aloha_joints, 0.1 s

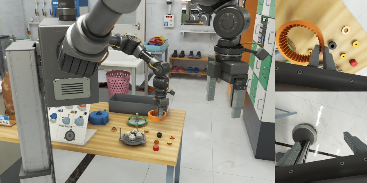R joints -19 131 19 113 -69 33 132, 415 -478 506, 0 0 -100, 0 -100 0, 110. L joints 78 33 -113 79 -58 -5 -42, 541 309 110, 1 0 -100, 1 -100 0, 11. Torso joints 895. Base. Camera 30 -1045 765, 25 91 -33, 96 -26 1
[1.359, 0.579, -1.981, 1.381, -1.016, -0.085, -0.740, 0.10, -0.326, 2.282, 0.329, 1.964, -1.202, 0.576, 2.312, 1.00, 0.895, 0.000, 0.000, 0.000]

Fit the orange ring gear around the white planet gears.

[1.391, 0.619, -1.933, 1.620, -1.109, -0.164, -0.507, 0.00, -0.325, 2.282, 0.329, 1.965, -1.203, 0.575, 2.313, 1.00, 0.895, 0.000, 0.000, 0.000]
